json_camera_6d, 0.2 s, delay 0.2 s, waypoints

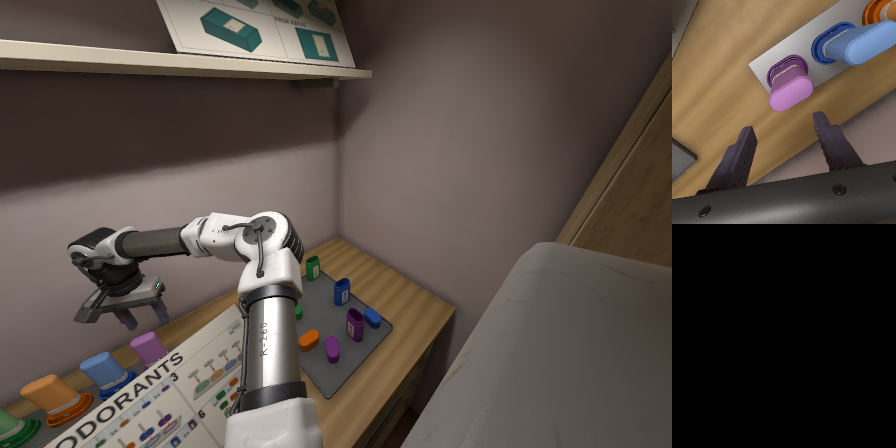R -463 239 553, -1 86 51, -96 13 -24, 58. Base. Head -42 31. Camera 650, 0 -86 -51
{"arm": {"position": [-0.463, 0.239, 0.553], "rotation": [0.269, 0.497, -0.825, -0.963, 0.130, -0.235], "gripper": 0.058}, "base": [0.000, 0.000, 0.000], "head": [-0.740, 0.534]}

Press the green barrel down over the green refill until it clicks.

{"arm": {"position": [-0.369, 0.198, 0.623], "rotation": [-0.024, 0.514, -0.857, -1.000, -0.014, 0.020], "gripper": 0.058}, "base": [0.000, 0.000, 0.000], "head": [-0.740, 0.534]}
